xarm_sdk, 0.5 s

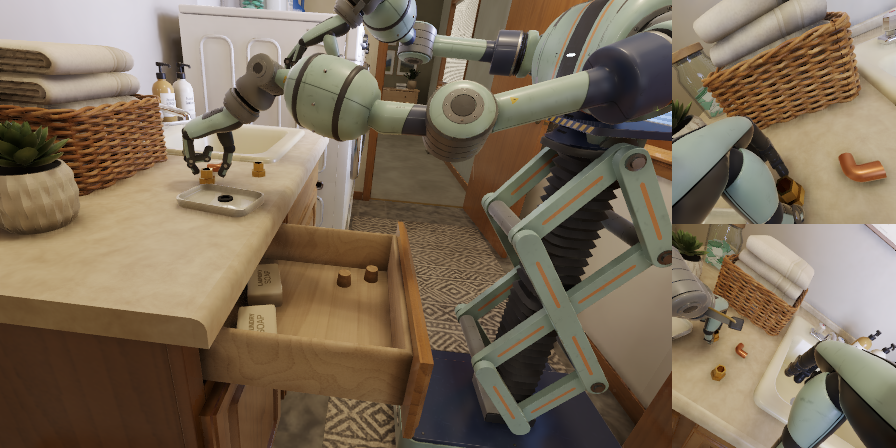R 633 -5 358, 0 0 -100, 100 0 0, 96, tips 15 -12 123, 21 106 124, 4 106 125, -13 107 122. L 813 174 196, 14 -14 -98, -96 -28 -9, 21, tips 16 -20 124, 16 -68 125, 6 -43 73, -10 -40 64. Camera 511 805 403, 6 -90 -42, -99 -10 7
right.set_servo_cartesian([632.9, -4.6, 358.5, -179.9, 0.0, 89.9])
right.set_gripper_position(850)
right.move_thumb(14.9, -12.0, 123.1)
right.move_index(21.1, 105.6, 124.2)
right.move_middle(3.9, 106.3, 125.3)
right.move_ring(-12.6, 106.7, 121.6)
left.set_servo_cartesian([812.9, 173.8, 196.4, -174.5, -9.7, -74.5])
left.set_gripper_position(182)
left.move_thumb(15.5, -20.1, 124.0)
left.move_index(15.9, -68.1, 124.9)
left.move_middle(6.2, -43.3, 72.5)
left.move_ring(-9.9, -40.2, 64.3)

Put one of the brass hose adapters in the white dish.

right.set_servo_cartesian([632.7, -4.8, 358.6, -180.0, 0.0, 89.9])
left.set_servo_cartesian([813.1, 173.8, 197.1, -174.5, -9.8, -74.5])
left.set_gripper_position(129)
left.move_thumb(14.9, -26.4, 124.2)
left.move_index(15.2, -68.5, 125.0)
left.move_middle(6.2, -43.4, 73.9)
left.move_ring(-9.9, -40.0, 65.9)
